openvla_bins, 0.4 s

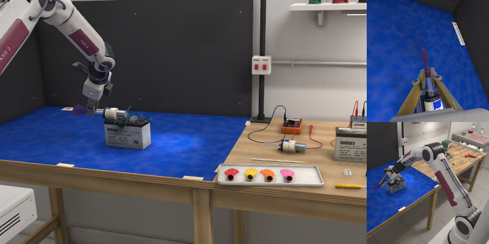R -331 -43 1606, -28 58 76, 29 -71 65, 15. Camera 1310, -3 -96 -28

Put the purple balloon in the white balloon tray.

117 127 132 128 128 128 1
